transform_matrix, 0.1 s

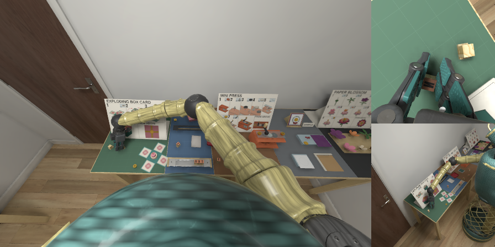R 534 479 38, -24 32 -92, 79 61 0, 21. Base. Camera 126 1 820, 62 1 -78, 2 -100 0
matrix: -0.557 0.794 -0.244 0.534 0.727 0.608 0.319 0.479 0.401 0.000 -0.916 0.038; gripper: 0.021
base: 0.000 0.000 0.000

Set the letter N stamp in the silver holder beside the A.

matrix: -0.554 0.799 -0.233 0.533 0.732 0.601 0.321 0.476 0.397 0.007 -0.918 0.054; gripper: 0.016
